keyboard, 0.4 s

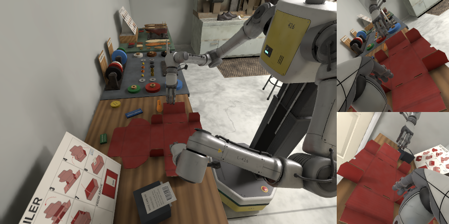R 17 601 835, -1 99 -11, -12 -11 -99, 103, tips 9 -9 133, 24 112 135, 6 109 136, -12 107 132. L 41 601 373, -2 99 10, 22 11 -97, 104, tips 9 10 133, 25 -113 135, 7 -113 135, -11 -113 131. Base. Camera 715, -2 65 76, 100 2 0

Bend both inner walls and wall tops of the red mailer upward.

R> d3 f9 w1 k4 q3 middle 0 1 0 ring 0 2 0 L> d3 f9 i5 e2 j1
